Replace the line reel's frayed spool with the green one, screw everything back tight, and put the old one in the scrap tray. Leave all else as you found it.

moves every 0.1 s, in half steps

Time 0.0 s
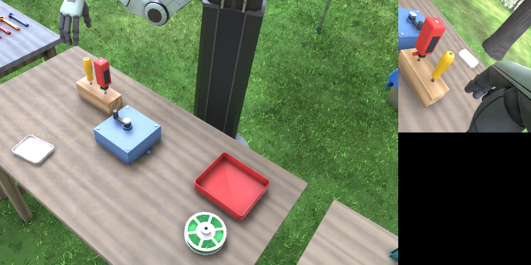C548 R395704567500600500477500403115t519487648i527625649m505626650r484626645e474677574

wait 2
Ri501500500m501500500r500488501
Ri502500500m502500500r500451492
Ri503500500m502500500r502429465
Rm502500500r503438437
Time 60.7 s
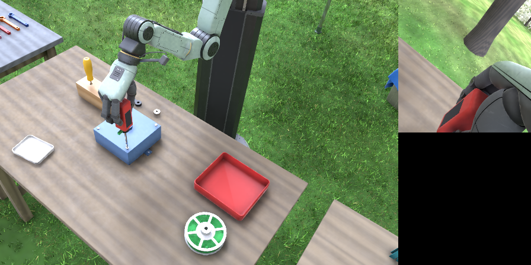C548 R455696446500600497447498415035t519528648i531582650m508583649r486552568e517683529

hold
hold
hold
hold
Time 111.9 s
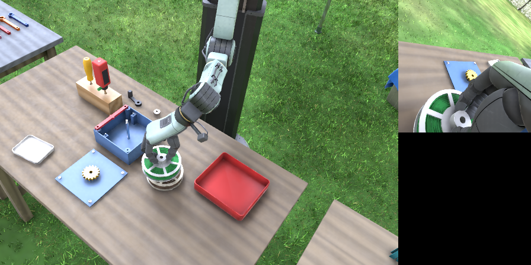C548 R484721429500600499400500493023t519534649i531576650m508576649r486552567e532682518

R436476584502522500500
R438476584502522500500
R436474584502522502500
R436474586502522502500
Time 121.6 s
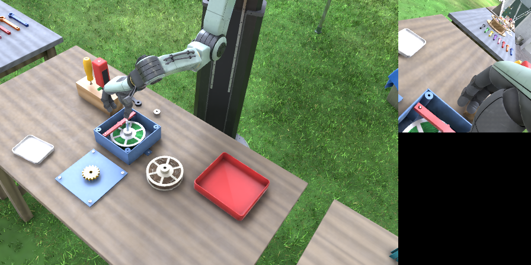C548 R445722475497600501413497549049t519522649i531590650m508590650r487548578e524685532

R488506471500464498500i500508500m500509500
R486508465500464498500t500495500r500500501
R483512459498464500500
R481512457498464500500
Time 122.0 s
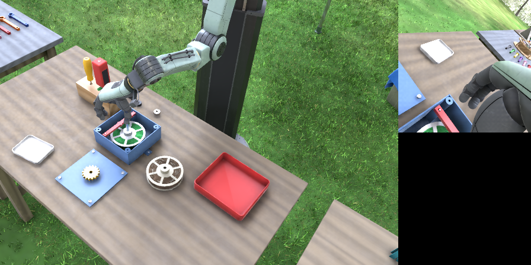C548 R442723468498600500403498523066t519514649i531598650m508599650r487548579e524685532

R481512457500464500500
R483512459500464500500
R483512459498464500500
R483512457498464500500
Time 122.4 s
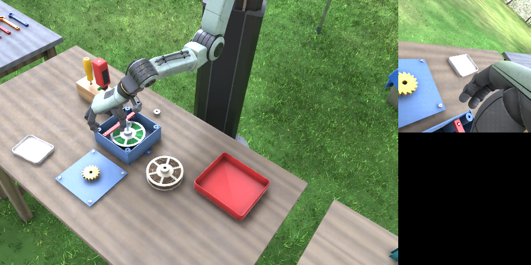C548 R438726458498600501400498496066t519514649i531598650m508599650r487548579e521684530

R483512455498464500500
R483514457498464500500
R483514457498464500500
R481512457498464500500
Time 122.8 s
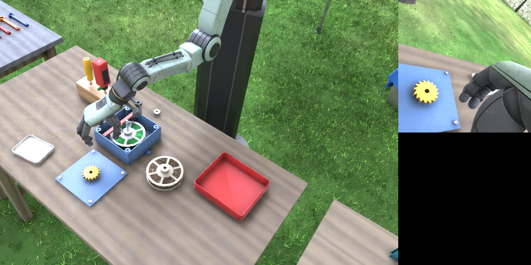C548 R434729448499600500405499468066t519514649i531598650m508599650r487548579e517683527

R481512457498464500500
R483512459498464500500
R485512461500464498500
R486510465500464498500
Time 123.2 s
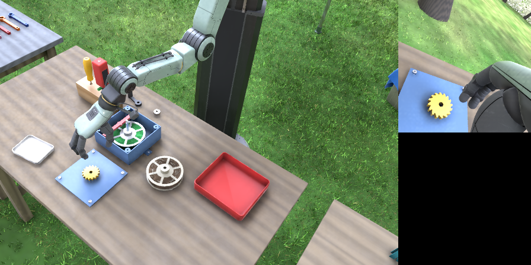C548 R430732439499600500418500443066t519514649i531598650m508599650r487549579e511680523

R488510469498464500500
R490510475498462500500
R490512475498464498500
R488532469500478498500
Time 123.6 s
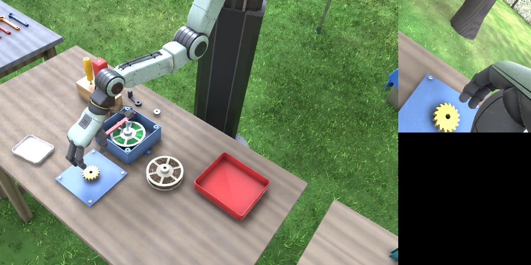C548 R428734433500600500437500423066t519514649i531598650m508599650r487549579e505676519

R484548465
R492534475
R499512492498500500500
R502500500
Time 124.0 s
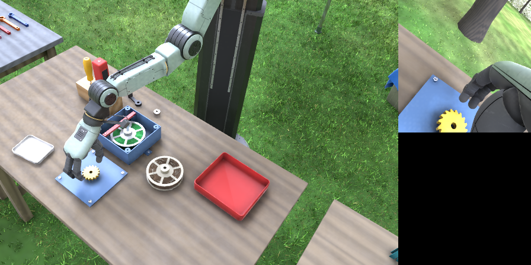C548 R426741427501600500439501420066t519514649i531598650m508599650r487549580e500672515

hold
hold
R500502500
R500512500
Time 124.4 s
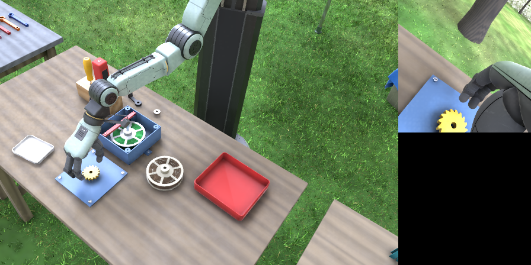C548 R426741428501600500439500420066t519514649i531598650m508599650r487549580e500673515

R502526500500500502500
R502530500
R500526500
R498518500t500505500i500497500m500496500
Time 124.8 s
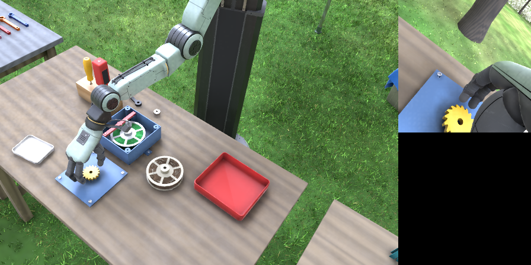C548 R426747428500600500439500420066t519514649i531598650m508599650r487549580e500672514

R500510500t500509500i500493500m500493500
R500504500t500512500i500490500m500490500
Rt500501500i500498500m500498500
R500500500t500504499i500498499m500498499r500500499
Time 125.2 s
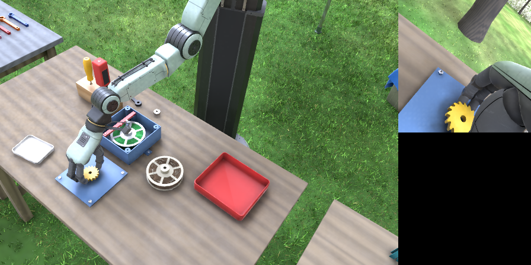C548 R426748428500600500439500420049t519523649i531590650m508591650r487549580e500672514

Rt501507499i500497499m500497499r500500496
Rt501511499i500494500m500494499
Ri500495500r500500496
Ri499495500m500495499r500500497
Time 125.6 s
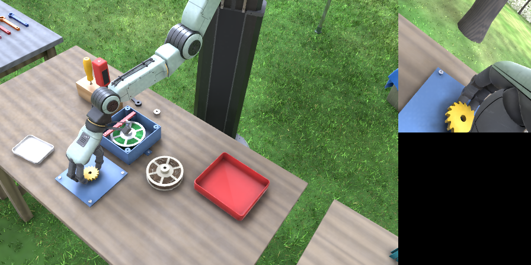C548 R426748428500600500439500421046t520525649i531590650m508590650r487549576e500672514

Rt500509499i499494499m500494499r500500497
R500496500t500510498r500500497
R500492500r500501497
R500490500
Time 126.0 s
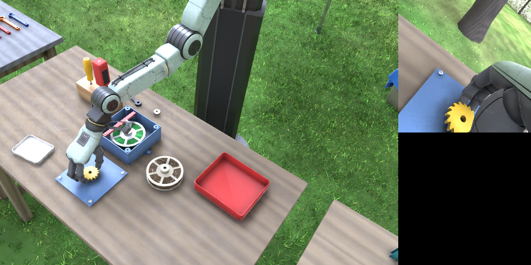C548 R426747428500600500439500421046t519525649i530589650m508589650r487549572e500672514

R500492500r500501497
R503478508
R511452519
R518436529r500501498
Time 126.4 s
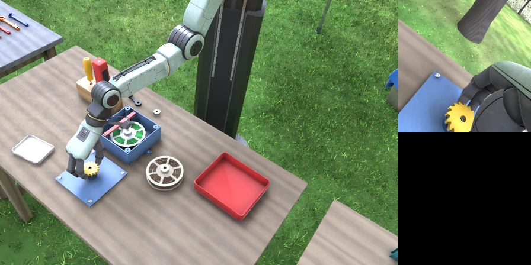C548 R427742430500600500439499421046t519525648i530589650m508589650r487550569e502674517

R529442544
R538452561
R545462571
R547468575
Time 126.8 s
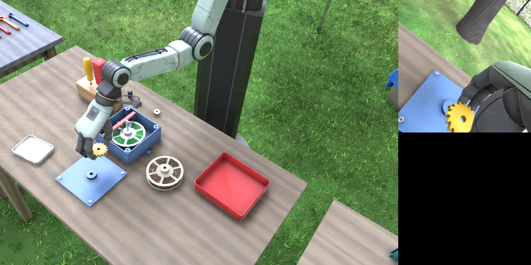C548 R434730442499600499439499421046t519525648i530589650m508589650r487551567e512681528

R549470580
R549470580
R549470580
R549474578
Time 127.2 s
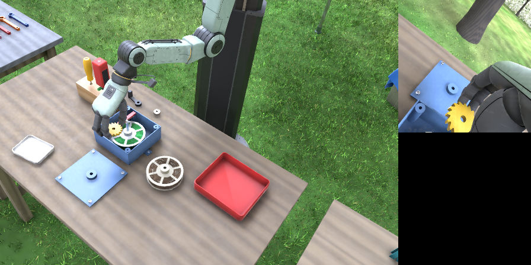C548 R445723459499600499439498421046t519525648i530589650m508589650r487551567e524687541

R543494569
R534516556
R520516533
hold
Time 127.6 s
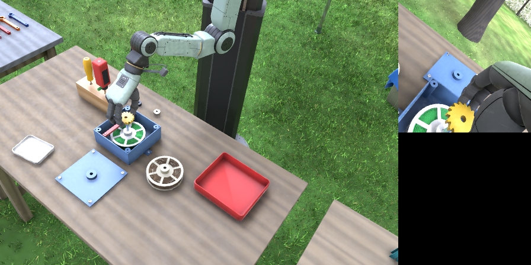C548 R452724472499600499439499421046t519525648i530589650m508589650r487551567e533688549

R500502500
hold
hold
R500504500
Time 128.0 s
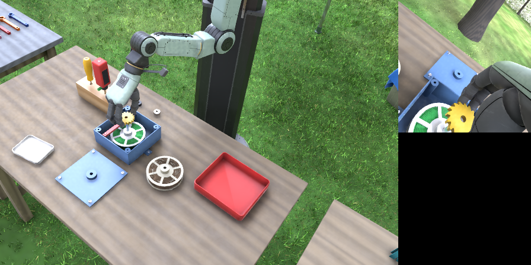C548 R452724472500600500439500420046t519525648i530589650m508589650r487551567e533688549

R500510502
R500516502
R502522502
R502534500
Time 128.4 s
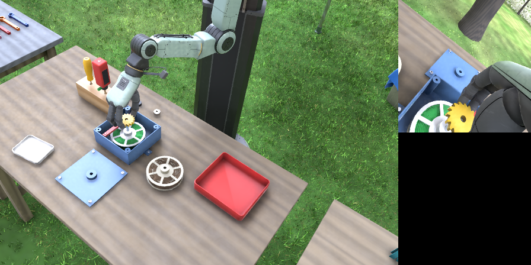C548 R452728472500600500439500421046t519525648i530589650m508589650r487551567e534688549

R500544500
R500544500500500502500
R500538500
R502528500
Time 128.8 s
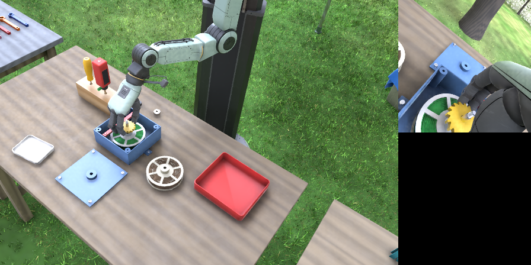C548 R452737472499600500439499420046t519525648i530589650m508589650r487551567e535689550

R502516500
R500508500
R500506500
hold
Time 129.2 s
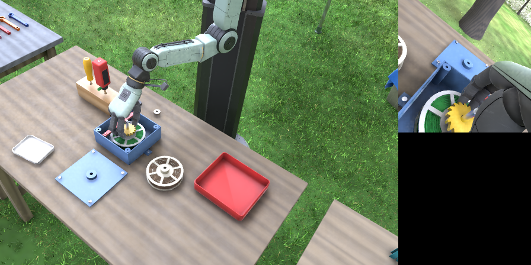C548 R452739472499600500439499421046t519525648i530589650m508589650r487551567e535689551

hold
R500500500t501506499i500497499m500497499
Rt500501500i500499500m500499500
R500498500t500499500i500501500m500501500
hold
R500496500t500499500i500501500m500501500
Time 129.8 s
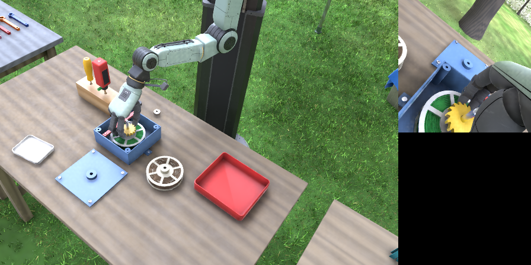C548 R452739472499600500439499420049t519523648i531590650m508590650r487551567e536689551

Rt500499500i500502500m500501500
R500496500t500496500i500505500m500505500
R500492500t500492500i500508500m500508500r500498505
R500474500t500492500r500497507
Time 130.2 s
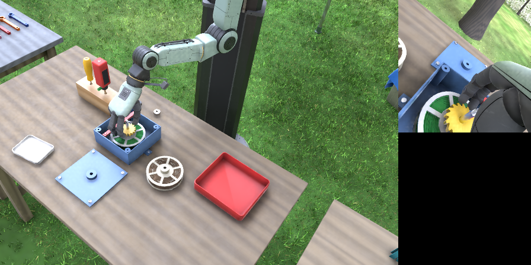C548 R452737472499600500439499421060t519517649i531596650m508596650r487549570e536689551

R498454500r500498509
R498444500r500499507
R500448500r500500505
R500468500
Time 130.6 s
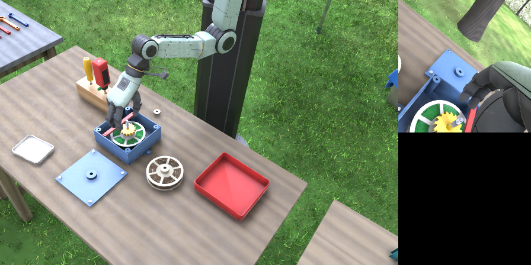C548 R452726472499600499439499421066t519514648i531599650m508599650r487548578e534689550

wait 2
Rr500500501
hold
Rt501497501i499504501m500494498
Rt500489501i495513501m498478487
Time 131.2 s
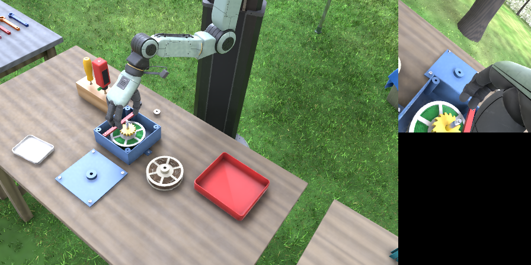C548 R452726472499600500439499421067t519512649i530601651m508595649r487548580e534688549

Rt500480500i493521500m498462467
Rt500478498i493521498m500462453
Rt500483498i497514498m499477457
Ri497508498m500490472
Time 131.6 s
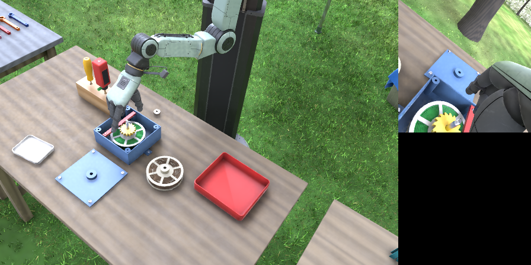C548 R452726472499600500439499421082t519488648i524624649m507553598r487548580e534688549

Ri495502499m502498488
Ri496501499m501499495
R500498494t500506501i496499500
R497490462t500510501i499495501
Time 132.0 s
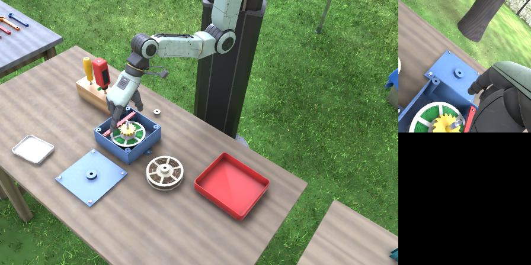C548 R452726471499600500439499421080t519490648i519625648m508552590r487548580e534688549

R493486427t500512501i500492502
R486500409t500511500i500490501
R483518405500500498500t500511500i500490500
R470526408t500511500i500489500
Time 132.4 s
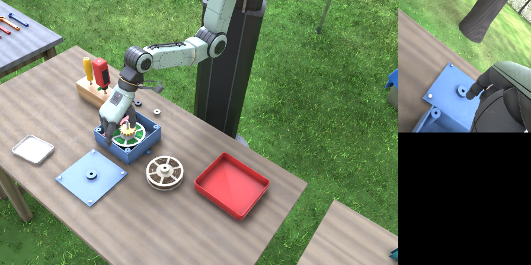C548 R449727451500600501439501420059t519504649i519612650m508552590r487548580e524686539

R456528413498498500500t500510498i500490500
R441528426t501510491i500489496
R428528435t502511483i500489490
R425530447t502509482i501490485
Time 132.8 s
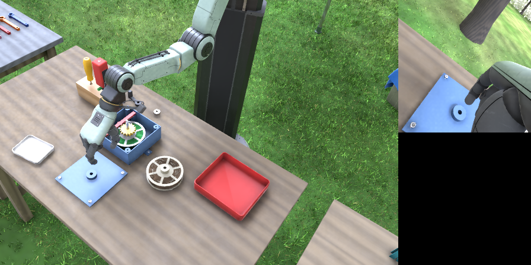C548 R436734434501600501440501420036t521519637i520596643m508552590r487548580e511680524

R431534457t501504490i502491484
R446550470t500503495i501496492
R467570484i500499499
R484562495500500502500t501505498i500499502m500500499r500501499
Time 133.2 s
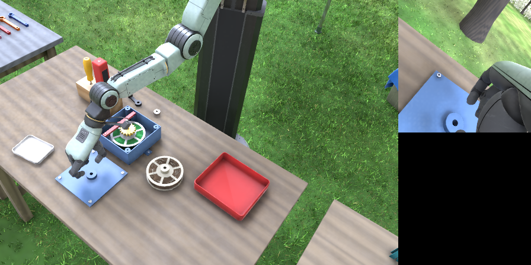C548 R426746428501600501440501420029t522523629i521591633m508552590r487548580e500672515

R494528500t500500499i500499498r500501500
Rt500499502i500499499
Rt500501502i501497499m500500498r500500498
Rt500505500i501495499m500500496r500500496
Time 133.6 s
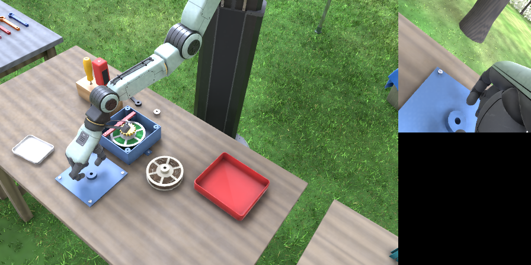C548 R426748428500600500440500420027t522524630i522588632m508552588r487549578e499672514

Ri501495498
R500504500t501506497i501494496m500500496r500500497
R500514500t500496500i499504500m500500504r500500504
R500522500498498500500
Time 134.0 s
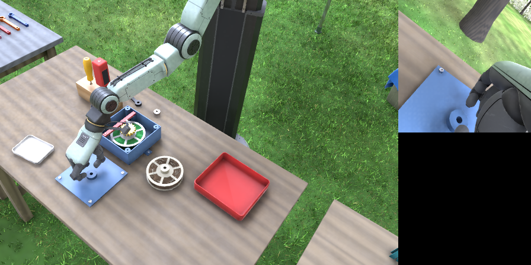C548 R426750428500600500440500420022t522528628i522585630m508552587r487549577e499671514

R500522500i499506501
R500518502t500501500i500497500r500500501
R500510500t500506500i501492500
R502506500t500510500i501489500
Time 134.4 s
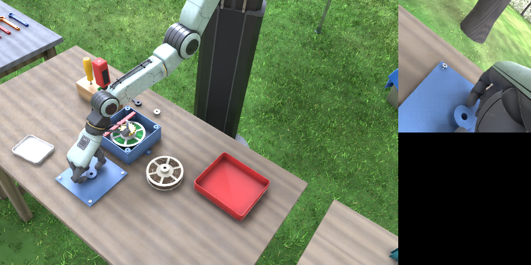C548 R425753428500600500441500419021t522528629i523583631m508552590r487549580e498671513

Rt500509500i500496500
R500502500t500501499i500499499m500500499r500500499
Rt501501498i501499498m500500497r500500497
Ri501496498r500500496
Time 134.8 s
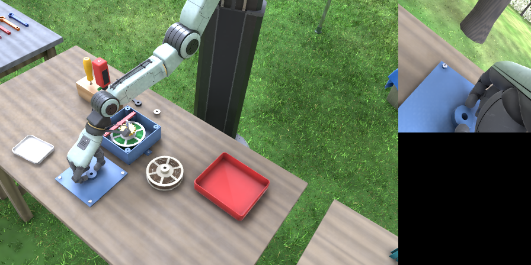C548 R425753428500600499441500419017t522531628i523581630m508552588r487549578e498671513

Rt501502499m500500497
Ri500497500m500500497r500500498
R502498500
R502496500
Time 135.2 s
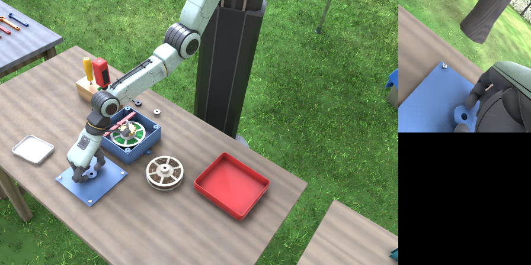C548 R426753428500600500441500419016t523532628i523580630m508552585r487549575e498671513

R500492500t500503499i501496499r500500499
R500490500t500504499i501495499m500500499
R500482500t500505499m500500498r500501498
R500450502t500506498i501494498
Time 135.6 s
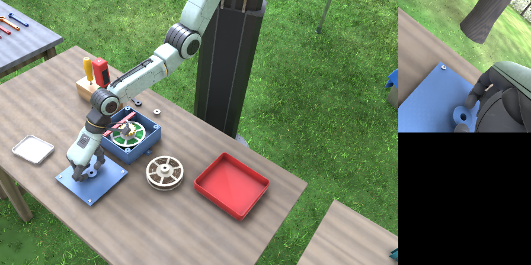C548 R426750428500600500441500419016t523532629i523580631m508552583r487549574e499671514

R500414504t500507497i501493497m500501498r500501498
R507406515t500508497i501492497m500501498r500500498
R518412527m500501498r500500498
R529426546
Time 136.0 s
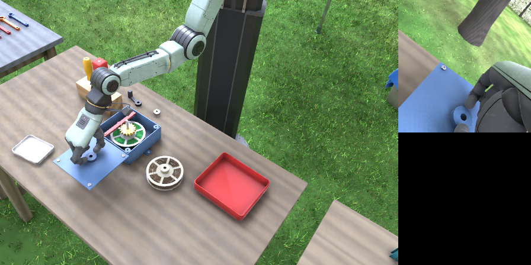C548 R428730433500600499441499419016t522532629i523580631m508553581r487550572e503676519

R536442563500502498500t501509497i502490496m500500498r500501498
R543456575t501510496m500500498
R549464582
R550468584502500498500t501512496i502489495m500500498r500501498
